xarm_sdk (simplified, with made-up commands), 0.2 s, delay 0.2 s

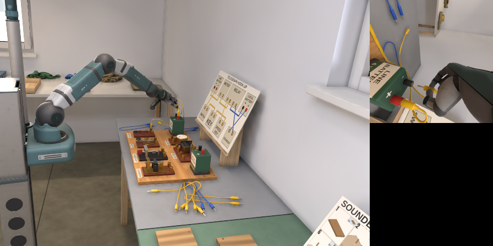R 787 321 186, 80 -22 -56, 31 95 6, 1, tips 19 35 107, 19 56 108, 7 45 63. Base. Camera 38 -1443 755, 39 86 -33, 92 -39 7
arm.set_servo_cartesian([786.6, 321.1, 186.4, 173.4, 56.0, 156.7])
arm.set_gripper_position(5)
arm.move_thumb(18.5, 35.0, 106.7)
arm.move_index(18.7, 56.2, 108.4)
arm.move_middle(6.8, 45.1, 62.8)
base.move(0.0, 0.0, 0.0)

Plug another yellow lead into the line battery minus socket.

arm.set_servo_cartesian([787.3, 319.8, 185.6, 173.5, 56.0, 156.5])
arm.set_gripper_position(0)
arm.move_thumb(20.6, 58.1, 90.6)
arm.move_index(23.7, 33.3, 89.4)
arm.move_middle(6.8, 44.8, 63.0)
base.move(0.1, 0.0, 0.0)
